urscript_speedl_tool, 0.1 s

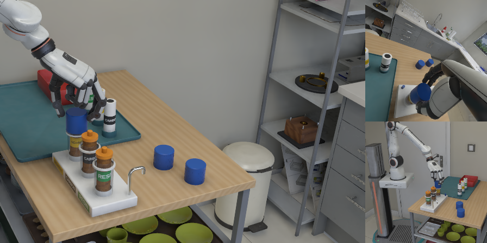R -233 736 1441, 0 100 0, 100 0 0, 61, tips 22 26 176, 34 108 178, 9 107 178, -15 60 81, -32 59 74. Base. Camera 915, 4 46 89, 100 -8 0

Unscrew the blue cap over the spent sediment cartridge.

speedl(in_tool([0.004, 0.001, -0.006, -0.03, 0.01, 1.67]), a=5)
rq_move(128)
set_thumb([-0.011, -0.001, 0.000])
set_index([-0.001, -0.012, -0.001])
set_middle([0.000, 0.000, 0.000])
set_ring([0.001, -0.010, 0.029])
set_little([0.003, -0.018, 0.029])
set_base([0.000, 0.000, 0.00])
